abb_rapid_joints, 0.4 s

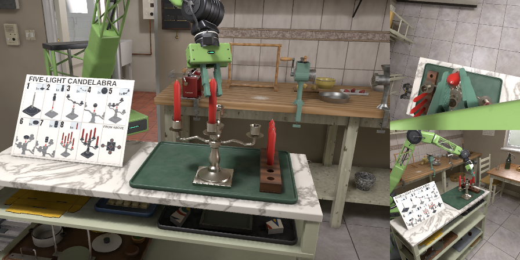R joints 1 28 90 -20 37 -142, 960 -70 288, 43 -21 -88, -44 -90 0, 20. Torso joints 572. Base. Camera 1585 -669 511, -71 61 -34, 65 76 1
MoveAbsJ [1.4,28.4,90.0,-19.6,36.7,-142.3], vmax, fine, tool0;
g_MoveTo 20.3;
Set_torso [572.0];
Set_base [0.0,0.0,0.0];

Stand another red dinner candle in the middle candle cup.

MoveAbsJ [1.4,28.2,90.1,-19.5,36.7,-142.3], vmax, fine, tool0;
g_MoveTo 33.7;
Set_base [-0.1,0.0,0.0];
